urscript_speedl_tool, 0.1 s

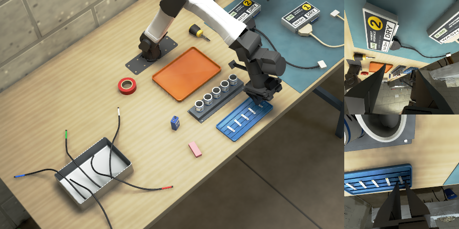R 130 1511 1109, 26 93 -25, 69 1 73, 16. L 160 1409 1484, -17 80 -57, 85 -17 -50, 75. Camera 1538, -8 81 58, 100 10 0

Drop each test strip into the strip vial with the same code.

speedl(in_tool([0.008, -0.001, 0.025, 0.00, 0.00, 0.00]), a=5) # right
rq_move(201) # right
speedl(in_tool([0.000, 0.000, 0.000, 0.00, 0.00, 0.00]), a=5) # left
rq_move(0) # left
